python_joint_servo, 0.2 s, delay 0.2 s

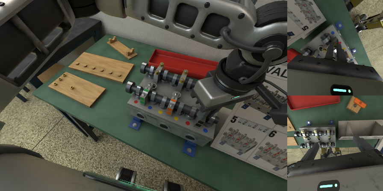R joints 128 33 -108 82 -60 99 -134, 468 -178 359, 0 0 -100, 0 -100 0, 110. L joints 102 -3 -95 100 -79 83 132, 306 -95 176, 0 0 -100, -52 86 0, 12. Torso joints 386. Base. Head 14 53. Camera 111 18 471, 58 15 -80, 25 -97 0
right.servo_j([2.233, 0.580, -1.885, 1.428, -1.043, 1.720, -2.342])
right.gripper.move(0.110)
left.servo_j([1.775, -0.045, -1.660, 1.739, -1.386, 1.445, 2.306])
left.gripper.move(0.012)
torso.move(0.386)
base.move(0.000, 0.000, 0.000)
head.move(0.252, 0.931)

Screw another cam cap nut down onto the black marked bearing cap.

left.servo_j([1.731, -0.041, -1.623, 1.741, -1.425, 1.487, 1.474])
left.gripper.move(0.008)
